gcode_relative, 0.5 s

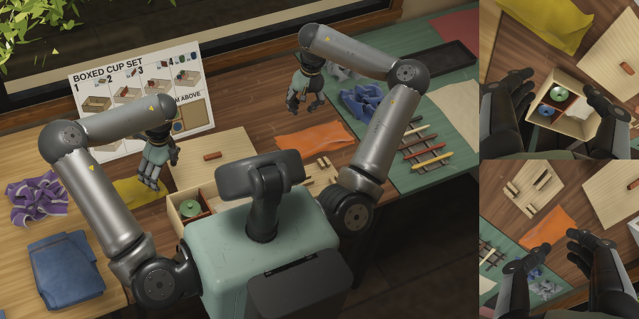R 522 -392 223, 0 0 -100, 59 81 0, 24, tips 0 -22 145, 23 20 147, 0 20 147, -23 20 147. L 482 77 175, 0 -1 -100, 49 -87 1, 79, tips 0 49 145, 23 -47 147, 0 -48 147, -23 -48 146. Base. Camera -525 382 1554, 55 -30 -78, -42 -91 5

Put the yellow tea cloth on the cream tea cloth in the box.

T1 G91 G1 X-0.1 Y0.3 Z0.2 A0.0 B0.0 C0.0 S24.6
T2 G91 G1 X45.9 Y56.9 Z-27.7 A0.8 B0.1 C-16.7 S79.5
